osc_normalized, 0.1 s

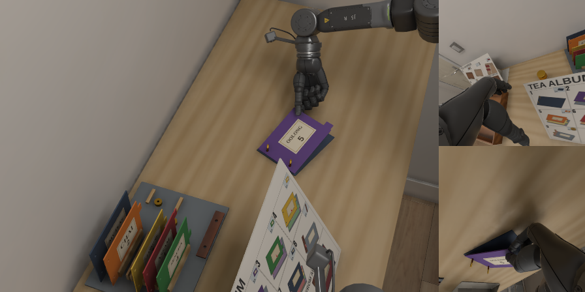R 351 -542 44, 36 88 -30, -41 -14 -90, 0, tips 15 42 123, 17 52 124, 6 45 63, -10 43 56, -22 42 51. L 587 171 318, 0 0 -100, -100 0 0, 96, tips 15 12 123, 21 -106 124, 4 -106 125, -13 -107 122, -28 -104 102. Base. Camera 649 405 1116, -6 -63 -78, -99 13 -2

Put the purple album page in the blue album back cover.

[0.001, -0.001, -0.004, 0.000, 0.000, 0.000, 1.00, -0.025, -0.106, 0.044, -0.019, 0.094, 0.044, 0.000, 0.000, 0.000, 0.000, 0.000, 0.000, 0.000, 0.000, 0.000, 0.000, 0.000, 0.000, 0.000, 0.000, 0.000, -1.00, 0.000, 0.000, 0.000, 0.000, 0.000, 0.000, 0.000, 0.000, 0.000, 0.000, 0.000, 0.000, 0.000, 0.000, 0.000, 0.000, 0.000, 0.000]
